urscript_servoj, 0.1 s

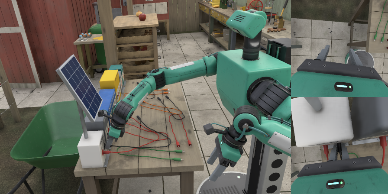R joints 83 1 -86 62 55 -80 70, 766 67 907, 47 -6 -88, -12 -99 0, 14. L joints 129 105 -107 135 90 -87 18, 397 449 1033, 41 -11 -91, -25 -97 0, 66. Torso joints 583. Base. Camera 647 1039 1610, -8 -90 -44, -99 12 -8
servoj([1.4456, 0.0182, -1.5000, 1.0850, 0.9648, -1.3895, 1.2289]) # right
rq_move(224) # right
servoj([2.2452, 1.8247, -1.8623, 2.3574, 1.5784, -1.5228, 0.3093]) # left
rq_move(101) # left
set_torso([0.583])
set_base([0.000, 0.000, 0.0000])

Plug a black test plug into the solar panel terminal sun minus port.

servoj([1.4455, 0.0191, -1.5003, 1.0870, 0.9652, -1.3913, 1.2293]) # right
rq_move(187) # right
